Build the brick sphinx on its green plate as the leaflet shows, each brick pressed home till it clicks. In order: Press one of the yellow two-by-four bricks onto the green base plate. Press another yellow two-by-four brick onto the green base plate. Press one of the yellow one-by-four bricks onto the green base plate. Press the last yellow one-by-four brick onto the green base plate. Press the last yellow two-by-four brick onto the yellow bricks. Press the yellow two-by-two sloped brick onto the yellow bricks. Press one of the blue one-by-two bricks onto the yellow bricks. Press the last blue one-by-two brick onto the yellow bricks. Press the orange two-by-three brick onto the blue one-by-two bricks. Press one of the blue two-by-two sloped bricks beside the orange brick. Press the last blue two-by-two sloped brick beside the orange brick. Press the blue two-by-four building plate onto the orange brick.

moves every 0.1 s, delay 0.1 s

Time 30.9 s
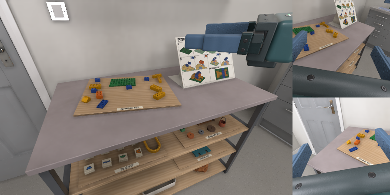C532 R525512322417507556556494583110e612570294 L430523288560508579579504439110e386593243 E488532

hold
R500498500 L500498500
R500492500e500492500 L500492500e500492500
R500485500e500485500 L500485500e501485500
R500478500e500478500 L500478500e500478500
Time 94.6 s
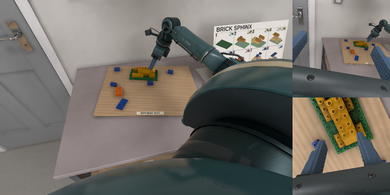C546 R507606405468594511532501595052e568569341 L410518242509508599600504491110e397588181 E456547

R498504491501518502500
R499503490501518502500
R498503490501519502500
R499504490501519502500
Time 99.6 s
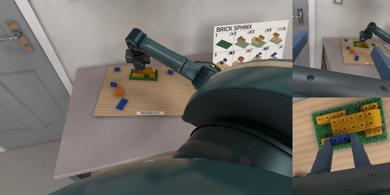C546 R492608403503589545600500494031e553577342 L410518242509508599600504491110e397588181 E456547

hold
R500503500
R501507499
R500510499
R500510500
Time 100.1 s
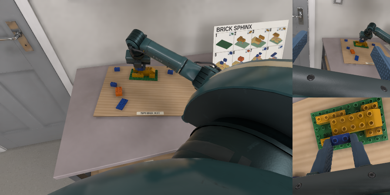C546 R492610403503589545600500494031e554578341 L410518242509508599600504491110e397588181 E456547

R500509501
R500508502
R501507501
R502506500
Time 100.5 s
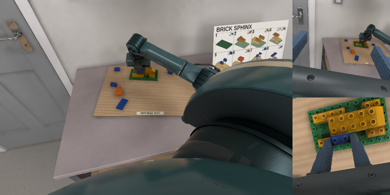C546 R492613403503589545600500494031e554578341 L410518242509508599600504491110e397588181 E456547

R499503500
R496502500
R498502500
R502503500
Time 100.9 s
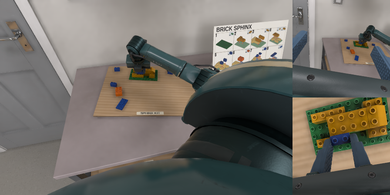C546 R491614403503589545600500494031e553579341 L410518242509508599600504491110e397588181 E456547

R503508499498500501500
R502512499497500500500
R501511499
R500510499499500499500
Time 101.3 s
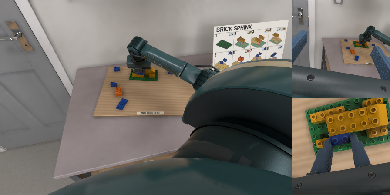C546 R492615403502590545600501494031e554579341 L410518242509508599600504491110e397588181 E456547

R500506499
R500502500499500500500
R500501500
hold
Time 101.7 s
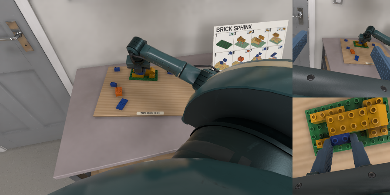C546 R492615403503589545600500494031e554579341 L410518242509508599600504491110e397588181 E456547

hold
R500501500500500500513
hold
hold
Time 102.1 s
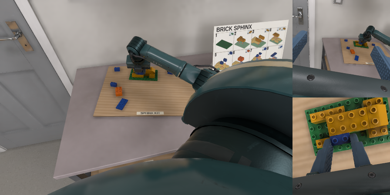C546 R492615403503589545600500494035e554579341 L410518242509508599600504491110e397588181 E456547

hold
R500493500
R500483500
R492476497501501500500
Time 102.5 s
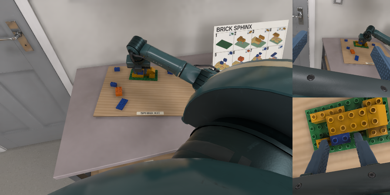C546 R492612403503589545600500494044e554578341 L410518242509508599600504491110e397588181 E456547

R479477491501503500500e483488510
R465485485502505500508e476485512
R457494483503506500500e469485511
R453501481503507500500e463486509
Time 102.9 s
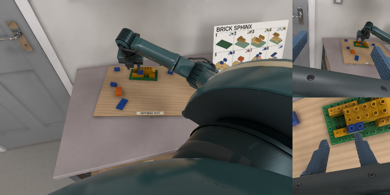C546 R482606399505588547599500489048e548574344 L410518242509508599600504491110e397588181 E456547

R452503480503507499500e459485507
R456505481503506499500e460486504
R462509484502505500500e464488501
R473514489501504500500e474490500
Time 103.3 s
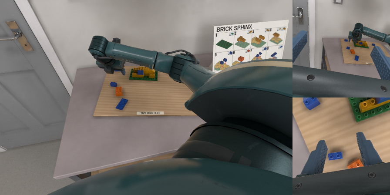C546 R463608391511586550598499480052e532569347 L410518242509508599600504491110e397588181 E456547

R487518495e487495500
R497515499e498502499
R500508500
hold
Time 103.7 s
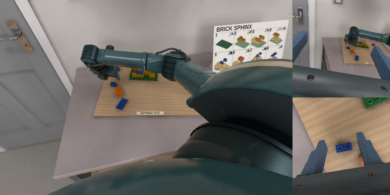C546 R458614388512586550597499477052e525566346 L410518242509508599600504491110e397588181 E456547

hold
hold
R500507500
R500514500500500501500
R500517500
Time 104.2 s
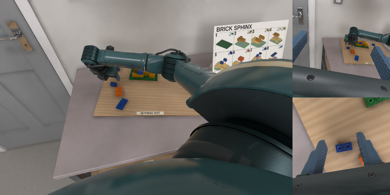C546 R458616389512586550597500477052e525568346 L410518242509508599600504491110e397588181 E456547

R500515500
R500510500
R500506500
hold
